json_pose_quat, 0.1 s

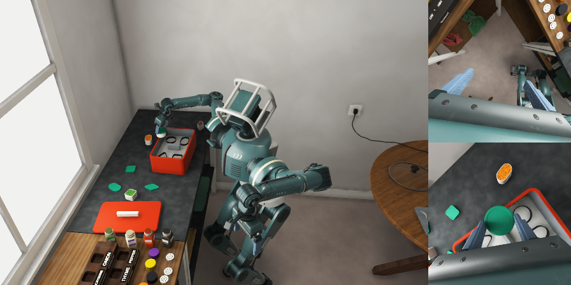R 246 -601 188, 16 -32 -93, -89 -45 0, 60. L 345 468 368, 0 0 -100, 0 -100 0, 110. Base. Camera 812 1116 1351, -39 -72 -58, -87 49 -2
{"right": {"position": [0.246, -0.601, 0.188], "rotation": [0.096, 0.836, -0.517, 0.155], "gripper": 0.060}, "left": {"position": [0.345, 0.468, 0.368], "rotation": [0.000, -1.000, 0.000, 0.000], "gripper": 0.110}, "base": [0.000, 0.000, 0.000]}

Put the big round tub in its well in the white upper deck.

{"right": {"gripper": 0.051}, "base": [0.000, 0.000, -0.002]}
